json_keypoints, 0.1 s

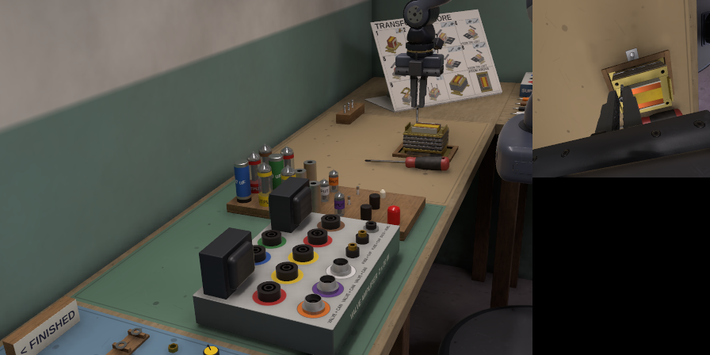R 389 -53 922, 1 0 -100, -100 0 -1, 8. Base. Camera 28 1426 1329, 45 -81 -37, -89 -46 -7
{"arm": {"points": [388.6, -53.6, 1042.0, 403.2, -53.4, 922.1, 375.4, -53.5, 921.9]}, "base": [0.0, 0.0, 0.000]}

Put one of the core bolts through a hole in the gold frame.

{"arm": {"points": [393.6, -54.6, 1041.4, 404.5, -54.4, 921.4, 384.1, -54.5, 921.3]}, "base": [0.0, 0.1, 0.000]}
